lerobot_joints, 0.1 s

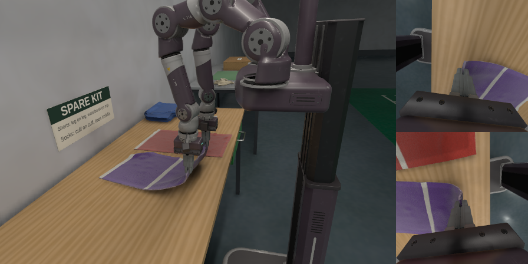R joints -19 33 74 78 -2 -8 -68, 299 -104 923, 5 2 -100, -100 1 -5, 4. L joints -14 53 38 104 0 -18 -77, 312 129 928, 5 -1 -100, 100 0 5, 3. Torso joints 943. Base. Camera 67 896 1401, 24 -89 -38, -97 -24 -5
{"right_j1.pos": -19.4, "right_j2.pos": 33.1, "right_j3.pos": 74.0, "right_j4.pos": 77.9, "right_j5.pos": -2.3, "right_j6.pos": -8.4, "right_j7.pos": -67.9, "right_grip.pos": 5, "left_j1.pos": -13.5, "left_j2.pos": 53.2, "left_j3.pos": 38.4, "left_j4.pos": 103.8, "left_j5.pos": 0.2, "left_j6.pos": -18.2, "left_j7.pos": -76.7, "left_grip.pos": 3, "t1.pos": 943.2, "forward.pos": 0.0, "left.pos": 0.0, "turn_left.pos": 0.0}

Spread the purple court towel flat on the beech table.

{"right_j1.pos": -18.4, "right_j2.pos": 26.4, "right_j3.pos": 71.3, "right_j4.pos": 82.4, "right_j5.pos": -1.7, "right_j6.pos": -2.5, "right_j7.pos": -69.4, "right_grip.pos": 2, "left_j1.pos": -12.6, "left_j2.pos": 47.2, "left_j3.pos": 35.9, "left_j4.pos": 107.3, "left_j5.pos": -0.1, "left_j6.pos": -12.1, "left_j7.pos": -77.2, "left_grip.pos": 2, "t1.pos": 943.2, "forward.pos": -0.1, "left.pos": 0.0, "turn_left.pos": 0.0}
